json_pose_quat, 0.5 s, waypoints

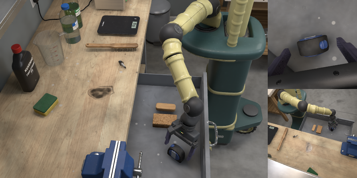R 170 673 779, 20 28 -94, 81 -58 0, 105. Camera 204 1360 1895, 13 -67 -74, -99 -13 -5
{"arm": {"position": [0.170, 0.673, 0.779], "rotation": [0.079, -0.876, -0.449, -0.156], "gripper": 0.105}}

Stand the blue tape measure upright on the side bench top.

{"arm": {"position": [0.175, 0.678, 0.759], "rotation": [0.080, -0.876, -0.449, -0.157]}}
